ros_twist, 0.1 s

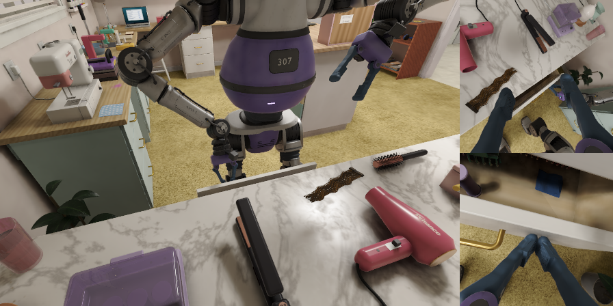R 401 -274 94, 55 3 -84, 5 -100 0, 0. L 494 24 468, 34 -63 -70, -24 -78 58, 70. Camera 971 -383 694, -78 16 -61, 23 97 -3

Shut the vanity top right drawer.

right_twist: {linear: {x: 0.089, y: 0.007, z: 0.003}, angular: {x: 0.00, y: -0.17, z: 0.00}}
right_gripper: {position: 0.000}
left_twist: {linear: {x: 0.000, y: 0.000, z: 0.000}, angular: {x: 0.00, y: 0.00, z: 0.00}}
left_gripper: {position: 0.070}
